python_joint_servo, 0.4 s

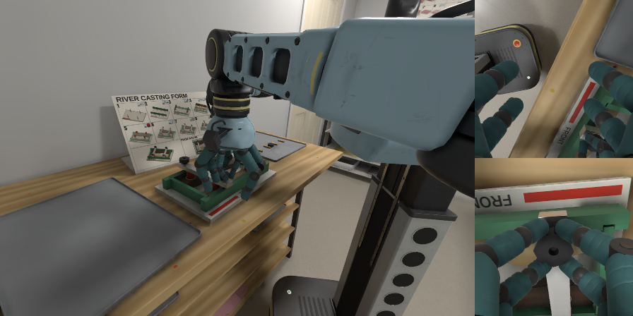R joints 85 6 -90 85 85 -89 25, 434 56 98, 0 0 -100, 59 81 0, 5, tips 19 -12 131, 19 9 130, -19 12 131, -19 -9 130. L joints 96 67 -87 124 -84 95 45, 394 238 172, 0 0 -100, 98 -22 0, 56, tips 19 36 131, 19 -36 131, -19 -36 131, -19 36 131. Torso joints 710. Base. Camera 351 587 376, 8 -92 -39, -99 -10 4
right.servo_j([1.488, 0.107, -1.567, 1.481, 1.488, -1.560, 0.430])
right.gripper.move(0.005)
right.move_thumb(0.019, -0.012, 0.131)
right.move_index(0.019, 0.009, 0.130)
right.move_middle(-0.019, 0.012, 0.131)
right.move_ring(-0.019, -0.009, 0.130)
left.servo_j([1.669, 1.165, -1.526, 2.161, -1.465, 1.660, 0.780])
left.gripper.move(0.056)
left.move_thumb(0.019, 0.036, 0.131)
left.move_index(0.019, -0.036, 0.131)
left.move_middle(-0.019, -0.036, 0.131)
left.move_ring(-0.019, 0.036, 0.131)
torso.move(0.710)
base.move(0.000, 0.000, 0.000)

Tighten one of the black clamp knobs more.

right.servo_j([1.488, 0.108, -1.556, 1.485, 1.486, -1.568, 1.513])
right.gripper.move(0.007)
right.move_thumb(0.018, -0.011, 0.131)
right.move_index(0.019, 0.011, 0.131)
right.move_middle(-0.019, 0.010, 0.130)
right.move_ring(-0.019, -0.012, 0.131)
left.servo_j([1.675, 1.164, -1.521, 2.158, -1.457, 1.668, 0.779])
left.move_index(0.019, -0.037, 0.131)
torso.move(0.706)
